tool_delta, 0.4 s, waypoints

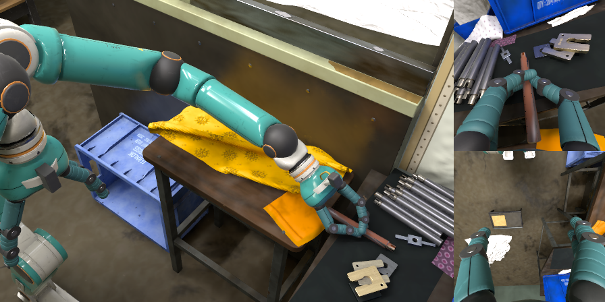R -238 522 359, 0 100 0, 61 0 80, 126, tips 0 -75 146, 12 74 147, -12 74 147. L 262 760 503, 67 50 -55, -72 27 -64, 0, tips 0 9 144, 12 3 143, -12 -16 146. Camera 778, 0 73 68, 100 0 0

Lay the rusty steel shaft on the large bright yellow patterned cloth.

R500500500 L527489478500500500500t500482491i500508496m500517493
